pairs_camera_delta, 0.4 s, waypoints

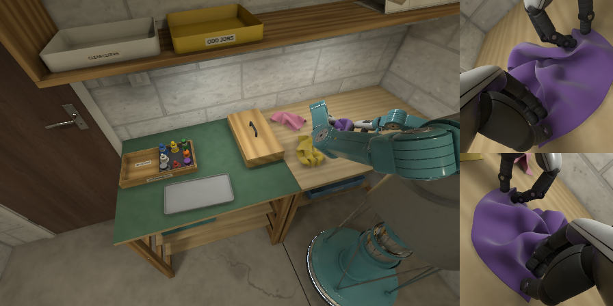R 652 -76 1084, 5 66 75, -42 -66 62, 12, tips 15 35 123, 21 62 125, 4 62 125. L 514 -111 1126, 6 66 75, -83 45 -33, 9, tips 16 -36 123, 21 -59 125, 4 -61 124. Base. Camera 1609, -6 -66 -75

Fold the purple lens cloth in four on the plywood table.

R: position x=+1 y=+2 z=+2 rotation rx=-0.1 ry=+0.1 rz=-0.1 grip=-12 thumb thumb_x=+3 thumb_y=+21 thumb_z=-8 index index_x=-1 index_y=-14 index_z=-5 middle middle_x=+0 middle_y=-7 middle_z=-3 | L: position x=-1 y=+3 z=+2 rotation rx=-0.2 ry=-0.1 rz=+0.1 grip=-9 thumb thumb_x=+1 thumb_y=-13 thumb_z=-4 index index_x=+0 index_y=+9 index_z=-3 middle middle_x=+0 middle_y=+5 middle_z=-2 | base forward=+0 left=+0 turn_left=+0.0
